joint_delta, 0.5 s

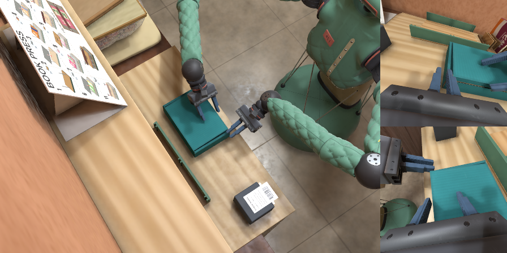R joints 84 46 -79 107 -71 60 -35, 759 -52 86, 3 67 -74, 100 1 4, 62. L joints 117 33 -124 131 -150 78 116, 733 65 74, 89 0 -46, 1 -100 1, 13. Torso joints 460. Base. Camera 1188 518 1776, -18 -31 -93, -84 54 -2

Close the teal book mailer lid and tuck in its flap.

R493489499474559537513499 L501499499499505499497500 T499 B500500500
